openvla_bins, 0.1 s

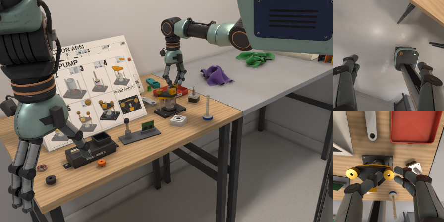R 34 -122 1288, 5 89 45, 74 -33 59, 25, tips 0 -22 146, 12 21 147, -12 21 147. L -190 108 523, 5 89 45, 45 -42 79, 126, tips 0 75 145, 12 -74 147, -12 -74 147. Base. Camera 586, -5 -89 -45

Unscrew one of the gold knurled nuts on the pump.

128 129 129 129 166 147 51 128 128 128 128 128 128 128 128 128 128 128 128 128 128 128 255 128 128 128 128 128 128 128 128 128 128 128 128
